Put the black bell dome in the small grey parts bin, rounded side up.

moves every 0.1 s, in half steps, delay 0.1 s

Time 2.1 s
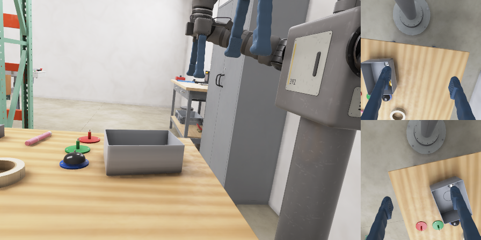C512 R512507456500600500512500401124e524457537 L529493372500600500512500401124e558455298

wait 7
L486506504500500500460
L470514511500500502460
L445528522500498502472
L421538529500498504500
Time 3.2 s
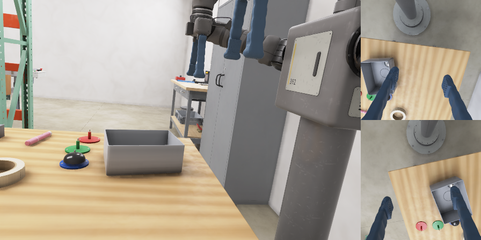C512 R512507456500600500512500401124e524457537 L526494373500600500513500401080e555455300

L403548535498498504500
L393554538498498506500
L391556542
L389554542500498506500
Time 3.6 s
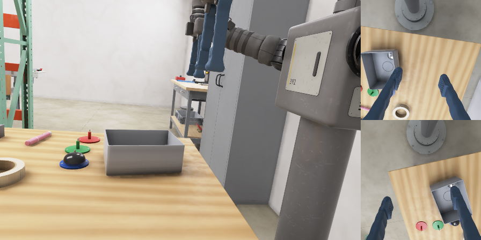C512 R512507456500600500512500401124e524457537 L509503379498600499514500401080e544458308

L389554542500500508500
L389554540500498508500
L389554540500498508500e446532560
L387556540500498508500e446534564
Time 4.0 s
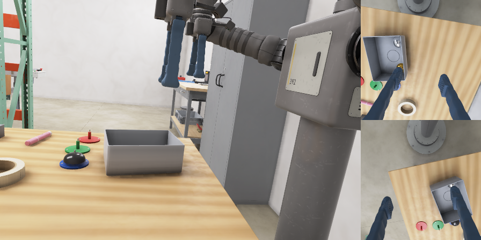C512 R512507456500600500512500401124e524457537 L489512387496600499515500401080e534462319

L387556542e448534570
L387554542500498508500e453530574
L389556542498498508500e455532578
L391558540
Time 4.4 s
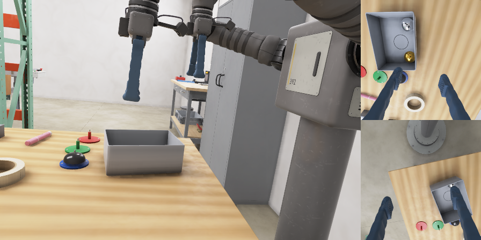C512 R512507456500600500512500401124e524457537 L467524395493600499516500401080e525467332

L391562540500498508500
L395566540
L401574537500500508500
L411578533
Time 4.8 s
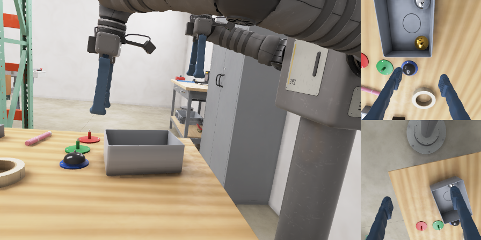C512 R512507456500600500512500401124e524457537 L450534401491600498517500402080e518474349

L429580527
L449574518
L468560511500498504500
L484544507
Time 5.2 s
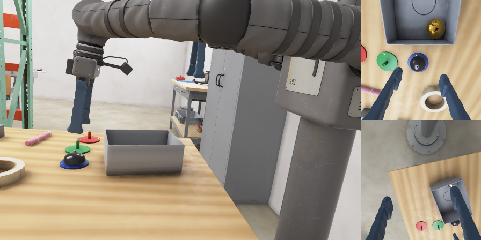C512 R512507456500600500512500401124e524457537 L438548406490599498517500401080e515482363

L492524502
hold
hold
hold
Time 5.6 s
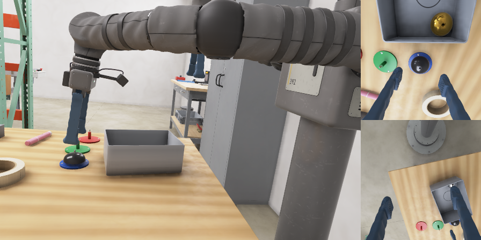C512 R512507456500600500512500401124e524457537 L437552406488599498518500402080e515483363

hold
hold
hold
hold
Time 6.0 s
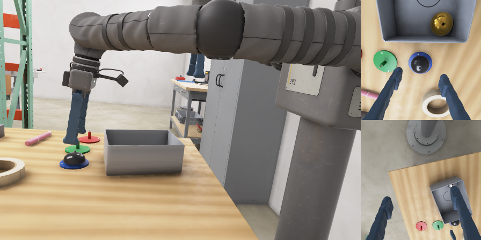C512 R512507456500600500512500401124e524457537 L437552406488599498518500402080e515483363

hold
hold
L498518502500500500488
L498536504
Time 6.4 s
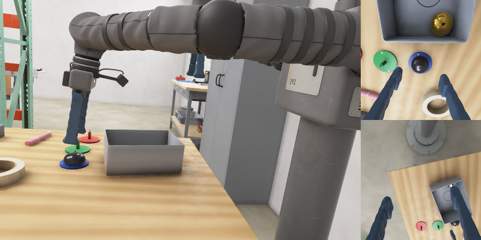C512 R512507456500600500512500401124e524457537 L437552406488599498518500402080e515484363

L498562504
L496574502
L498568500
L498550502
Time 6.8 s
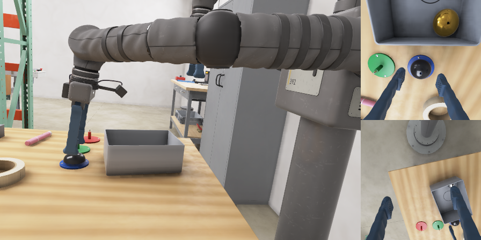C512 R512507456500600500512500401124e524457537 L436563407489599498518500402068e516490367

L500528500
L500516500
hold
hold
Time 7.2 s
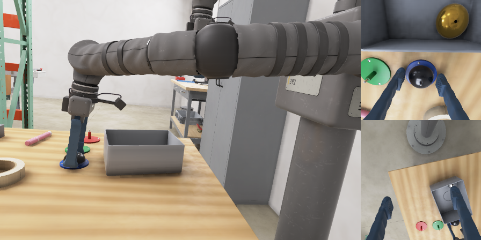C512 R512507456500600500512500401124e524457537 L436568407488599498518500402068e516492367

hold
L500500500500500500478
hold
hold
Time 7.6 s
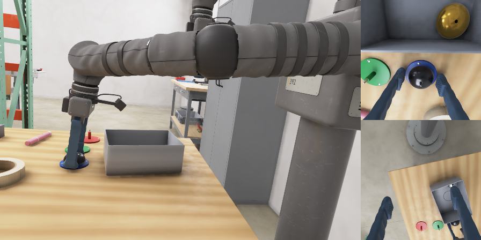C512 R512507456500600500512500401124e524457537 L436568407488599498518500402068e516492367

hold
hold
hold
hold
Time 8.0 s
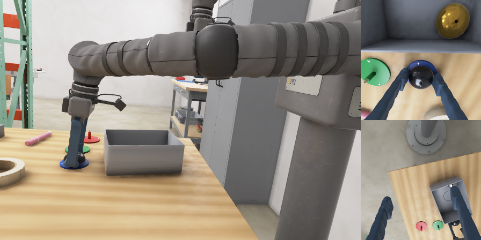C512 R512507456500600500512500401124e524457537 L436568407488599498518500402053e516492367

L500500500500500500490
hold
hold
hold
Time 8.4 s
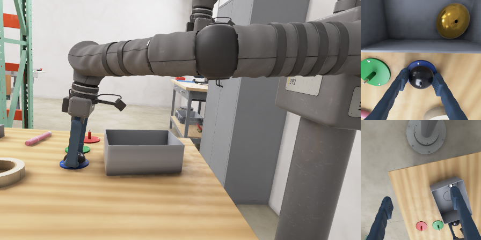C512 R512507456500600500512500401124e524457537 L436568407488599498518500402053e516492367

L500496500
L500490500
L500480498
L500468498e500488494
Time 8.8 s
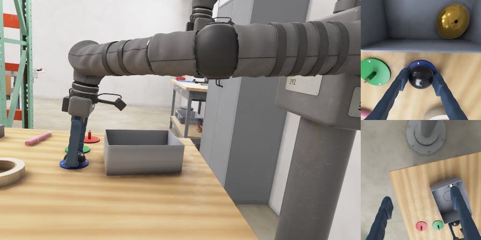C512 R512507456500600500512500401124e524457537 L436567407488599498518500402053e516492367

L500444500e498476490
L502420502
L514398504
L530390507500500498500
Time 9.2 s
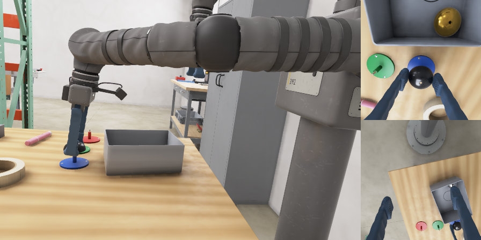C512 R512507456500600500512500401124e524457537 L437554407488599498518500402053e515485364

L562408512500500494500
L591434519502498492500
L613466522502498490500e514484431
L623486524502498490500e514498437
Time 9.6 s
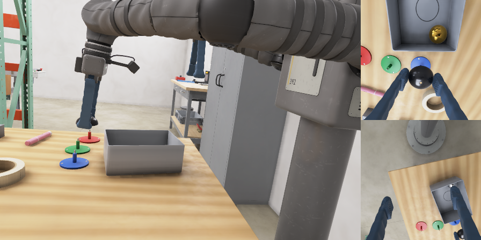C512 R512507456500600500512500401124e524457537 L448541409489599498518500402053e517477353

L627500526502498488500e514508447
L623506526502498488500
L607518522502498488500
L585528519502498490500
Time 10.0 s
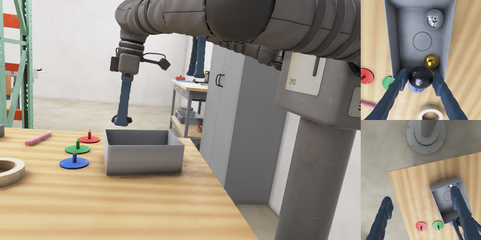C512 R512507456500600500512500401124e524457537 L470540414494600499520500402053e519478344

L554534512502498490500
L530532507502498492500
L512520502
hold
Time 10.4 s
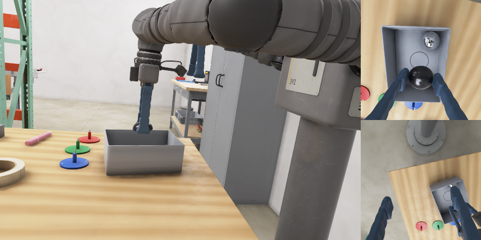C512 R512507456500600500512500401124e524457537 L479546416500600500521500402053e520482343

hold
hold
hold
L498516506
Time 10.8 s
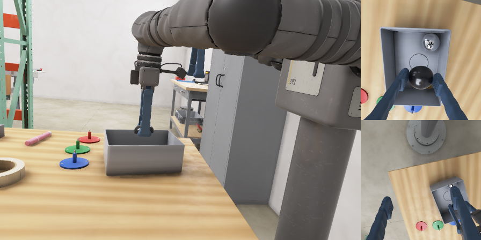C512 R512507456500600500512500401124e524457537 L479546416500600500521500402053e520482342

L498532510
L498556510
L498570506e502548506
L500574502e504554504
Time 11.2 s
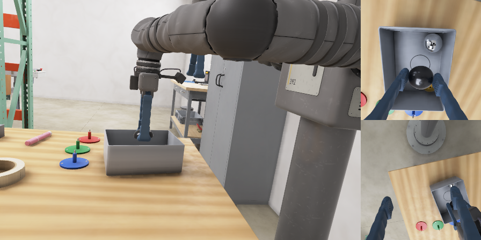C512 R512507456500600500512500401124e524457537 L479553417500600500521500402053e519487344

L500568500
L500556500
L500546500
L500534500
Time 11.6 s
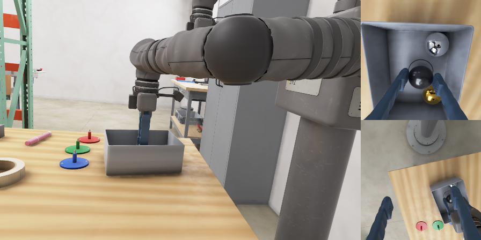C512 R512507456500600500512500401124e524457537 L479565417500600500521500402053e520495345

L498524500
L500514500
hold
hold
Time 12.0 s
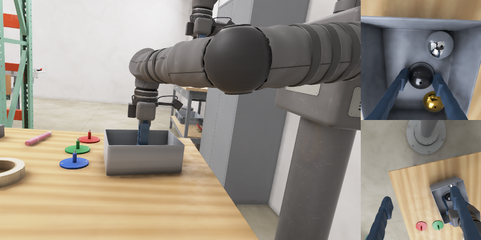C512 R512507456500600500512500401124e524457537 L479569417500600500521500402053e520496345

hold
hold
L500500500500500500515
hold
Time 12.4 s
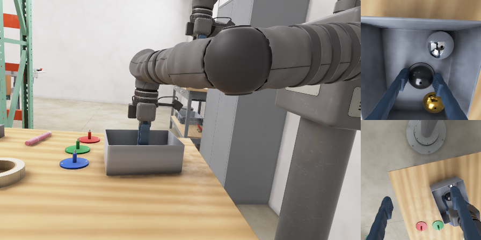C512 R512507456500600500512500401124e524457537 L479569417500600500521500402053e520496345

hold
hold
L500498500
L500488500
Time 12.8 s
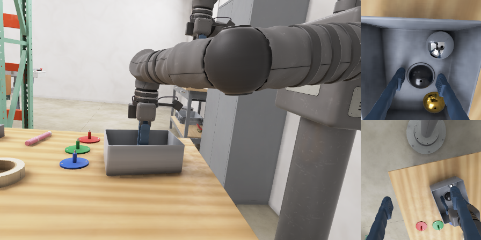C512 R512507456500600500512500401124e524457537 L479569417500600500521500402068e520496345

L500474500
L500448500
L500422500
L498400500
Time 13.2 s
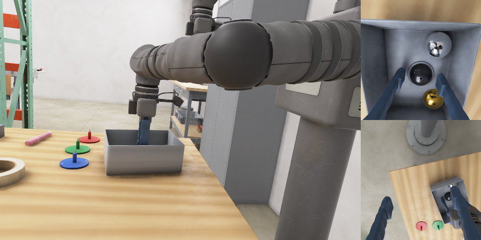C512 R512507456500600500512500401124e524457537 L479561417500600500521500402068e520491344

L500388500e496436498
L500388500
L500396500500500498540
L500420500500500498540
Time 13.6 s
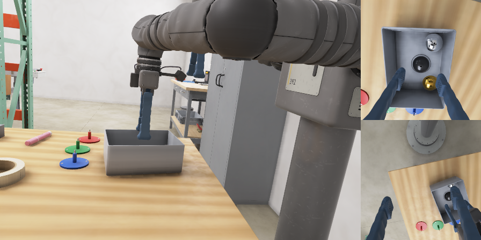C512 R512507456500600500512500401124e524457537 L479541417500600500521500402068e519480344

L500444502500500500540
L500470500500500500540
L500488500500500500540
L500496500500500500530
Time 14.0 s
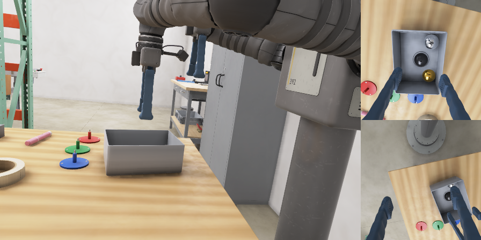C512 R512507456500600500512500401124e524457537 L479534417500600500521500402108e519475344

L500500500
hold
hold
hold
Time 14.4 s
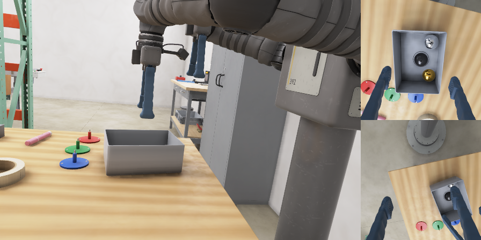C512 R512507456500600500512500401124e524457537 L479534417500600500521500402124e519475344

hold
hold
hold
hold
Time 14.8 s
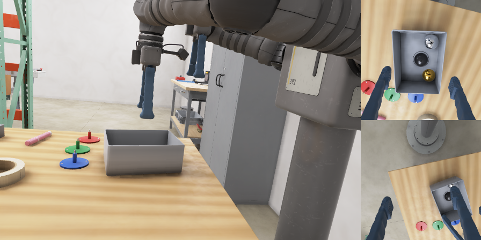C512 R512507456500600500512500401124e524457537 L479534417500600500521500402124e519475344

hold
hold
hold
hold
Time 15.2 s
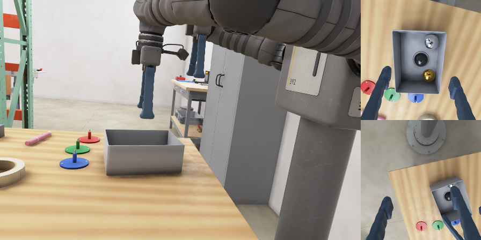C512 R512507456500600500512500401124e524457537 L479534417500600500521500402124e519475344

hold
hold
hold
hold
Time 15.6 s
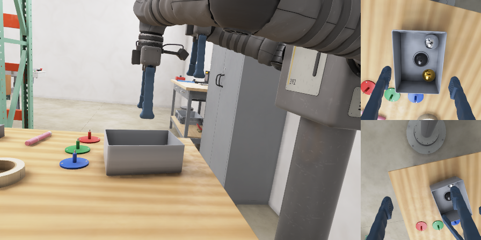C512 R512507456500600500512500401124e524457537 L479534417500600500521500402124e519475344

hold
hold
hold
hold
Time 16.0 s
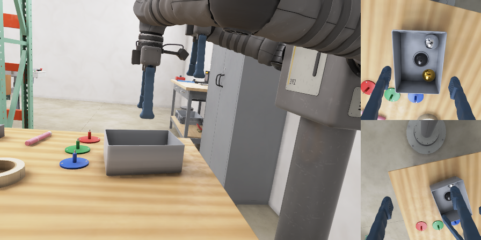C512 R512507456500600500512500401124e524457537 L479534417500600500521500402124e519475344

done
